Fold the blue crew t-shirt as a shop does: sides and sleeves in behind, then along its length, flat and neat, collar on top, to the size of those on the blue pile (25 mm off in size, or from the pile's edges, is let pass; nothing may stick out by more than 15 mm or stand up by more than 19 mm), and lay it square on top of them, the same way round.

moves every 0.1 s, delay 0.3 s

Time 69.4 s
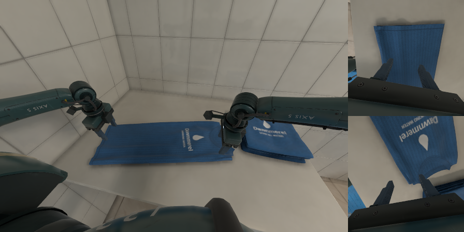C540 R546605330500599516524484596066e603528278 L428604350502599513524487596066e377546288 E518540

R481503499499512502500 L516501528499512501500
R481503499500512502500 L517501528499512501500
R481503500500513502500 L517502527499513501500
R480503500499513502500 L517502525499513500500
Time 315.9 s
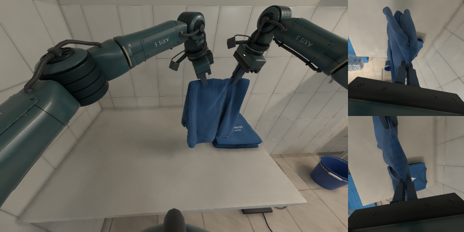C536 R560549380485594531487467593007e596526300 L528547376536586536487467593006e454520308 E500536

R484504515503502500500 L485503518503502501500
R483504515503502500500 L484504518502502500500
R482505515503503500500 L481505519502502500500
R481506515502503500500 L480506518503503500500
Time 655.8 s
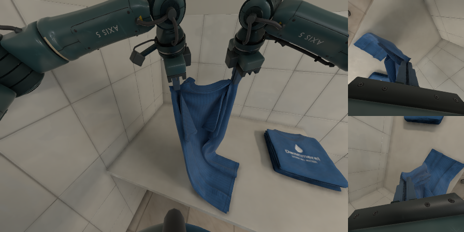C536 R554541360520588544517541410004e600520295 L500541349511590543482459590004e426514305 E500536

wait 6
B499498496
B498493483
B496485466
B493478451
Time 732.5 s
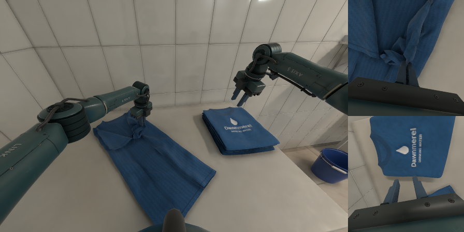C536 R572573377493597523530524408034e603537297 L454610385487599510554499584004e430548311 E500536

L500499492
L501501492498501499500
L502503493
L504505493499500499500
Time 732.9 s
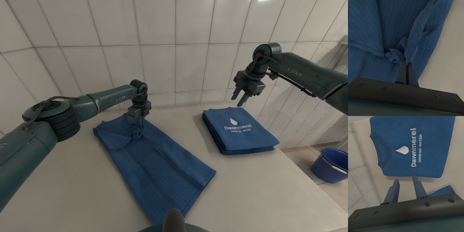C536 R572573377493597523530524408034e603537297 L454608381489599509556499583004e425547310 E500536

L504506494499500499500
L504506495499500498500
L503505496
hold
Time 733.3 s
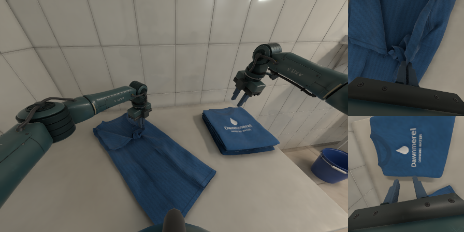C536 R572573377493597523530524408034e602537297 L455609378490599507557500582004e423548310 E500536

hold
hold
hold
L500498501
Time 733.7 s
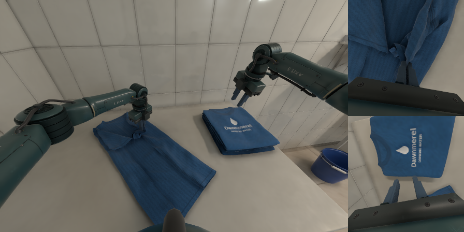C536 R572573377493597523530524408034e603537297 L456611377492599506557500582004e422549309 E500536

L500495502500501500500
L499492502500502500500
L498490502500502500500
L497489503499502501500
L497488504499502501500
L497488505500503500500
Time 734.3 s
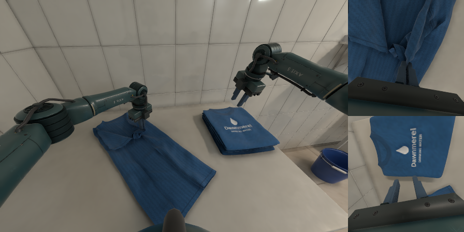C536 R572573377493597523530524408034e602537297 L455609378492599506559500581004e422547310 E500536

L496487505500503500500
L496487505500503500500
L497487505500503500500
L497488505500503501500
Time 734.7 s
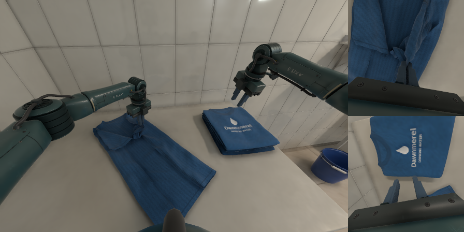C536 R572573377493597523530524408034e602537297 L454603379492599506562500579004e424545310 E500536

L497489505499503501500
L497490504
L497491504500502500500
L497493504
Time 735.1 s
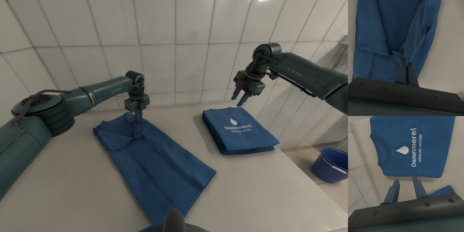C536 R572573377493597523530524408034e603537297 L453598382491599506565501576004e426542311 E500536

L498494503500501500500
L499497502500501500500
hold
L500500500
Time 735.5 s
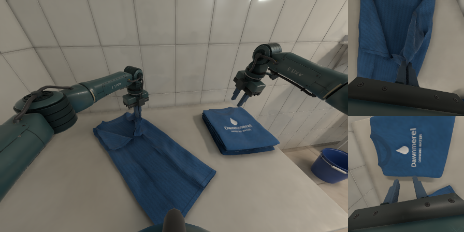C536 R572573377493597523530524408034e603537297 L451594383491599506567501574004e427541311 E500536

hold
hold
hold
L497500499500502500500
L495501498500504500500
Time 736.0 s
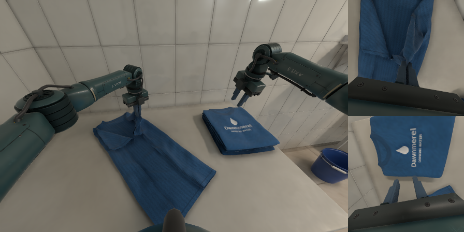C536 R572573377493597523530524408034e602537297 L451594383491599506568501574004e427541311 E500536

L494501497500505500500
L493502497499505500500
L492502496499506500500
L491503495499508500500
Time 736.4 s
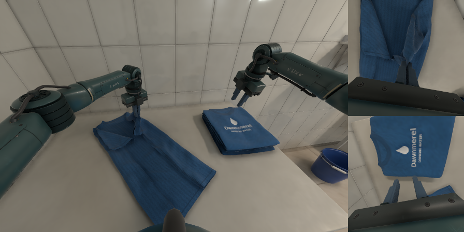C536 R572573377493597523530524408034e603537297 L449594383492599506571501570004e424541310 E500536

L490504495499509500500
L489504495499509499500
L489505495500509499500
L489506495500509500500
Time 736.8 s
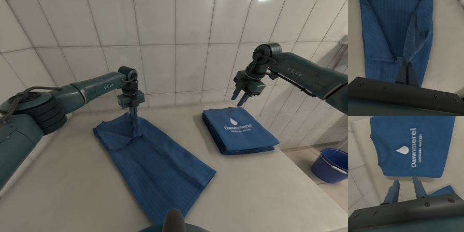C536 R572573377493597523530524408034e603537297 L446595381492600506579502562004e420541309 E500536

L489507494499510500500
L489507494499510500500
L488507494499510499500
L488509494499511499500
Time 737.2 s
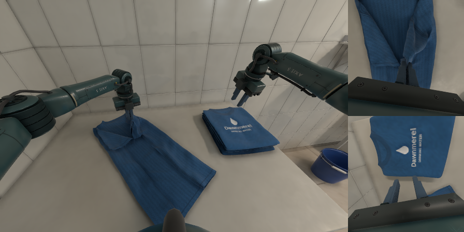C536 R572573377492597523530524408034e602537297 L441598378494600506587502550004e413543307 E500536

L489510494499511499500
L490511494498510499500
L491512495498510499500
L492512496499510499500
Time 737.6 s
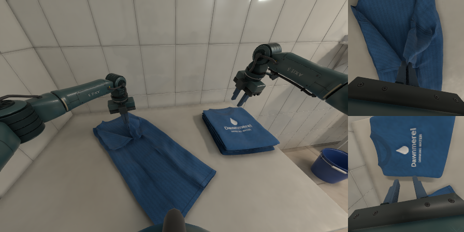C536 R572573377493597523530524408034e603537297 L436602376496600506593502535004e407544304 E500536

L493512496500508500500
L493512496500507500500
L494512497500506500500
L496512498500505500500
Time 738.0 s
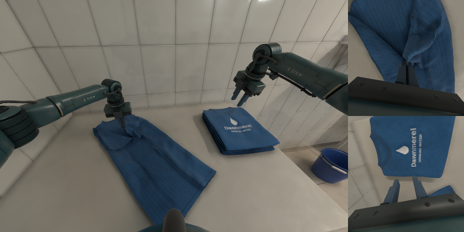C536 R572573377493597523530524408034e603537297 L432607374497600504598501522004e404547302 E500536

L496512498500505500500
L497511499500505500500
L498509499500504500500
L498507499
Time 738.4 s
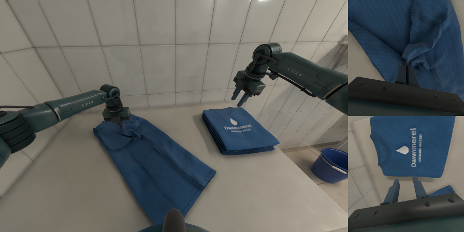C536 R572573377493597523530524408034e602537297 L430612373498600505599501514004e403549301 E500536

L499504500500501500500
hold
hold
L500500500
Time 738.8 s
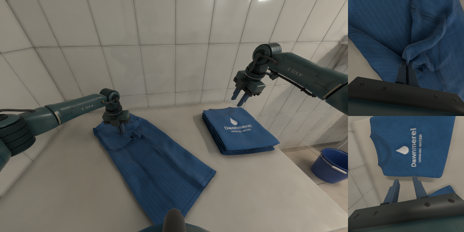C536 R572573377493597523530524408034e603537297 L429615372498600505600501510004e402551301 E500536

hold
L499499501500501501500
L497497501
L496495502500502500500
L495495502500503500500
L495496503500503500500
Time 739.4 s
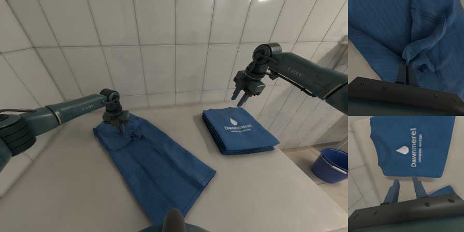C536 R572573377493597523530524408034e603537297 L429615373497600505600502509004e403550301 E500536

L494496503500503500500
L493497503500503500500
L493498503500503500500
L493500503500503500500
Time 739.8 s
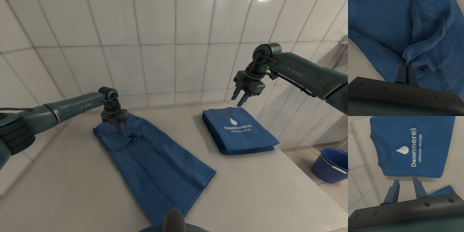C536 R572573377493597523530524408034e602537297 L427613374498600505600502505004e402550301 E500536

L494501503500504501500
L494502502500504501500
L494502502500503500500
L494502502500502500500
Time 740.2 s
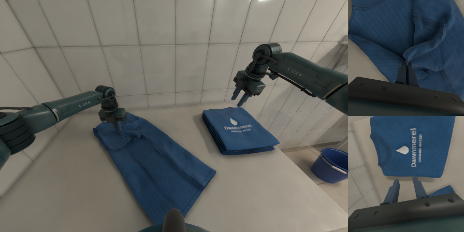C536 R572573377493597523530524408034e603537297 L423612375498600505600502500004e403550301 E500536

L496502501500502500500
hold
L499501500
hold
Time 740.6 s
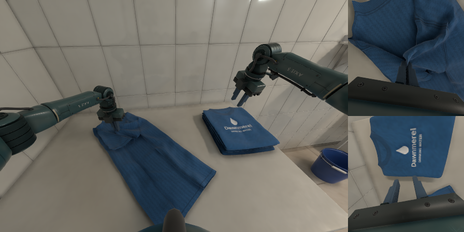C536 R572573377493597523530524408034e603537297 L421613376498600505600503496004e403550301 E500536

L500500500
hold
hold
hold
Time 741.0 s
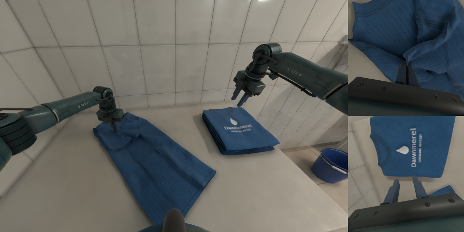C536 R572573377493597523530524408034e602537297 L421614376498600505600503495004e403550301 E500536

L501496501500499500500
L502493503501498500500
L503490504501497500500
L504489504501496500500
L505487505501496500500
L506486506501495500500
